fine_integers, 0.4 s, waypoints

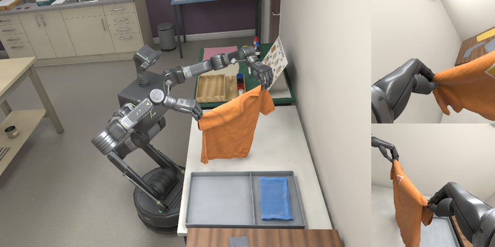R 478 -130 412, 34 39 -86, 90 12 41, 0, tips 14 42 124, 22 51 126, 2 48 126, -13 47 122, -28 49 109. L 671 198 410, 40 -34 -85, -73 43 -52, 0, tips 15 -39 125, 22 -51 126, 5 -48 126, -13 -47 121, -27 -49 110. Base. Camera 1165 -1134 1305, -49 62 -61, 84 53 -13
47773,-13004,41194,19005,23309,8367,0,1389,4201,12415,2164,5081,12583,206,4750,12574,-1252,4712,12171,-2789,4884,10875,67114,19766,41020,-13805,24874,-7543,0,1516,-3851,12468,2163,-5074,12581,505,-4840,12613,-1263,-4663,12121,-2721,-4889,10964,0,0,0

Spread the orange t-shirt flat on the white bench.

45982,-10473,37550,19442,23601,7848,0,1969,7611,10566,1870,2950,11560,544,3720,11967,-1249,4785,12170,-2776,4925,10873,66962,21239,37480,-13412,25629,-7210,0,1931,-7424,10535,1859,-3038,11574,475,-3631,11952,-1260,-4646,12112,-2714,-4886,10964,23,8,2
